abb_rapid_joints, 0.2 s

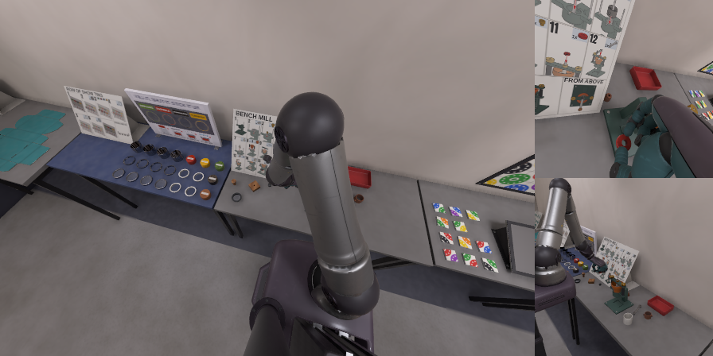R joints -46 41 -7 118 113 -35 -36, 428 166 992, 0 1 -100, 75 -67 -1, 7, tips 18 31 106, 18 62 108, 7 44 69, -10 41 61, -21 40 55. Torso joints 846. Base. Camera 8 174 1716, 50 13 -85, 26 -97 0
MoveAbsJ [-45.9,40.9,-7.0,118.4,113.0,-34.7,-36.2], vmax, fine, tool0;
g_MoveTo 7.2;
Set_thumb [17.6,30.9,106.2];
Set_index [17.8,62.3,107.7];
Set_middle [6.6,43.9,68.6];
Set_ring [-10.0,40.9,61.1];
Set_little [-21.4,40.3,55.0];
Set_torso [846.0];
Set_base [0.0,0.0,0.0];

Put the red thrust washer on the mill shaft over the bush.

MoveAbsJ [-40.7,34.3,-11.8,124.6,106.5,-29.7,-39.4], vmax, fine, tool0;
g_MoveTo 5.2;
Set_thumb [17.6,31.4,105.4];
Set_index [18.2,59.9,106.7];
Set_middle [6.6,43.9,68.5];
Set_ring [-10.1,41.1,61.0];
Set_little [-20.9,40.3,54.8];
Set_base [-0.1,0.0,0.0];
